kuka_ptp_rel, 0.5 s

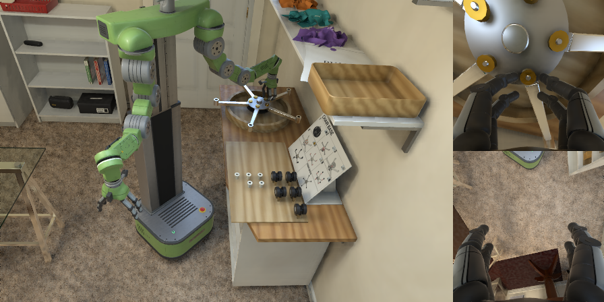R joints 52 -22 80 52 123 144 40, 325 -510 976, 0 0 -100, 86 52 0, 126, tips 18 -74 147, 18 74 147, -18 74 147, -18 -74 147. L joints 86 34 10 51 140 118 28, 119 741 875, 0 0 -100, -90 44 0, 33, tips 18 24 146, 18 -24 146, -18 -24 146, -18 24 146. Torso joints 781. Base. Camera 1109 -855 1978, -48 59 -65, 73 68 7

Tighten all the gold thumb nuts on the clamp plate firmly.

R: PTP_REL {A1 0.02, A2 0.29, A3 -1.76, A4 0.79, A5 1.06, A6 -1.38, A7 1.04}
L: PTP_REL {A1 -0.09, A2 -0.66, A3 1.06, A4 0.40, A5 -0.67, A6 1.19, A7 -0.57}
SET_torso({t1 7.9})
